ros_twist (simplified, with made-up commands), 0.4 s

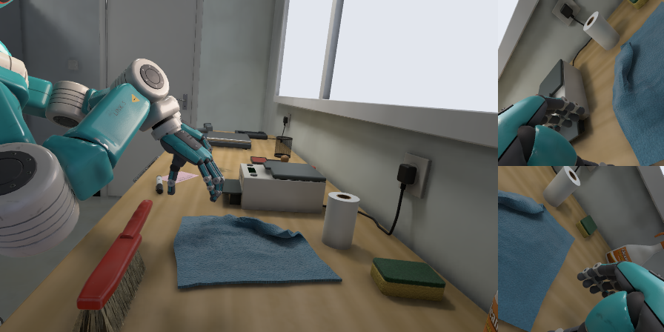R 239 -343 139, -1 0 -100, 61 -80 0, 54, tips 10 -1 82, 14 63 83, 3 63 83, -8 63 80, -19 64 70. L 364 -195 139, 6 -3 -100, -89 45 -7, 54, tips 10 1 82, 14 -63 83, 3 -63 83, -8 -64 80, -19 -63 70. Camera -61 -677 287, 77 60 -22, 63 -77 9

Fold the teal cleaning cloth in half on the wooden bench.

right_twist: {linear: {x: 0.000, y: 0.000, z: -0.079}, angular: {x: 0.00, y: 0.00, z: 0.00}}
right_gripper: {position: 0.054}
right_thumb: {thumb_x: 0.000, thumb_y: 0.000, thumb_z: 0.000}
right_index: {index_x: 0.000, index_y: 0.000, index_z: 0.000}
right_middle: {middle_x: 0.000, middle_y: 0.000, middle_z: 0.000}
right_ring: {ring_x: 0.000, ring_y: 0.000, ring_z: 0.000}
right_little: {little_x: 0.000, little_y: 0.000, little_z: 0.000}
left_twist: {linear: {x: 0.000, y: 0.001, z: -0.077}, angular: {x: 0.00, y: 0.00, z: 0.00}}
left_gripper: {position: 0.054}
left_thumb: {thumb_x: 0.000, thumb_y: 0.000, thumb_z: 0.000}
left_index: {index_x: 0.000, index_y: 0.000, index_z: 0.000}
left_middle: {middle_x: 0.000, middle_y: 0.000, middle_z: 0.000}
left_ring: {ring_x: 0.000, ring_y: 0.000, ring_z: 0.000}
left_little: {little_x: 0.000, little_y: 0.000, little_z: 0.000}
